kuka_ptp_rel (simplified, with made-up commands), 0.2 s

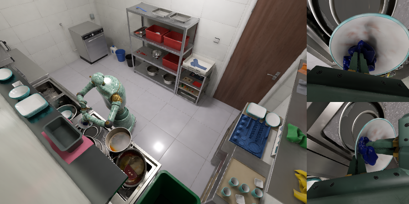R joints 68 19 -64 116 84 -117 141, 481 3 893, 37 27 -89, 31 86 39, 4. L joints 85 37 -81 109 103 -79 -19, 493 60 877, 9 -43 -90, 93 -30 24, 5. Torso joints 252. Base. Camera 620 1387 2499, -46 -46 -76, -71 70 1

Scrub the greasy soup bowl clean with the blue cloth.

R: PTP_REL {A1 0.01, A2 -0.03, A3 -0.03, A4 0.01, A5 -0.01, A6 -0.03, A7 0.06}
R: GRIP(0.0)
L: PTP_REL {A1 1.01, A2 -2.30, A3 0.31, A4 -3.47, A5 1.41, A6 -0.68, A7 -1.04}
L: GRIP(4.3)
